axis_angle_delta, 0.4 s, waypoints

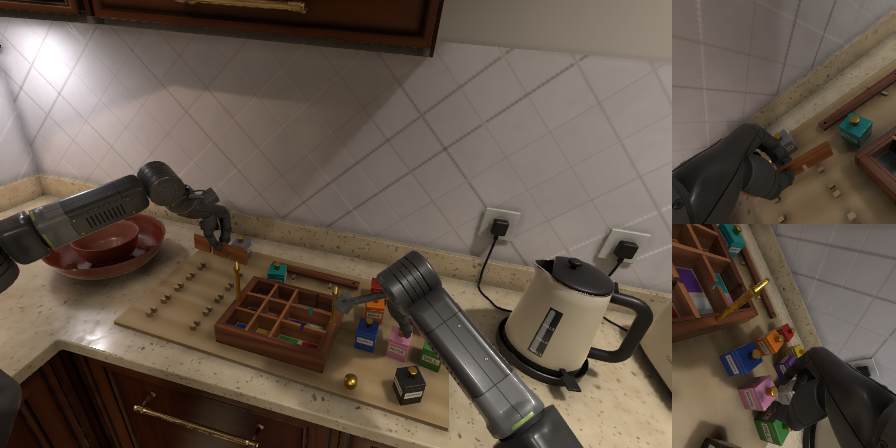R 571 -256 96, 12 -32 -94, 94 34 0, 14, tips 15 26 124, 15 67 126, 6 43 75, -10 40 66, -21 39 60. L 665 207 108, -1 -14 -99, -100 9 0, 3, tips 14 -37 124, 20 -54 125, 5 -54 124, -10 -40 66, -22 -39 60. Base. Camera 46 -227 588, 85 20 -49, 28 -96 8

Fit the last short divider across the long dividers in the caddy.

right position: 0.0 0.0 0.0; rotation: 0.61 0.77 -0.18 0.1; gripper: 1.4; thumb: 0.1 0.0 0.0; index: 0.0 0.0 0.0; middle: 0.0 0.0 0.0; ring: 0.0 0.0 0.0; little: 0.1 0.0 0.0
left position: -2.3 -5.7 1.9; rotation: -0.02 -0.03 -1.00 18.0; gripper: 0.0; thumb: 0.0 -0.6 -0.2; index: 0.0 0.3 -0.1; middle: 0.0 0.2 0.0; ring: 0.0 0.0 0.0; little: 0.0 0.0 0.0
base: 0.0 0.0 0.0
